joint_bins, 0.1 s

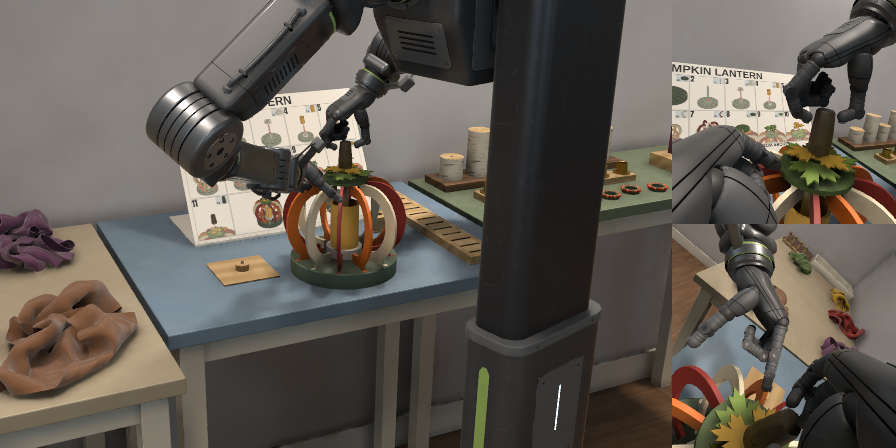R joints 74 41 -111 125 41 -40 34, 353 -19 1035, -1 0 -100, 36 93 0, 20, tips 13 17 90, 14 62 92, 5 37 62, -8 34 55, -18 33 50. L joints 7 55 -62 116 125 -1 -38, 317 54 991, -13 -79 -60, -93 31 -21, 55, tips 13 7 104, 13 -86 105, 5 -36 62, -8 -33 56, -18 -33 50. Torso joints 929. Base. Camera -823 1020 1472, 71 -61 -35, -65 -76 1

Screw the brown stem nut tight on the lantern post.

138 124 118 123 146 140 107 61 128 128 128 128 128 128 128 128 128 128 128 128 128 128 128 128 128 128 128 128 128 128 174 128 128 128 128 128 128 128 128 128 128 128 128 128 128 128 128 128 128 128
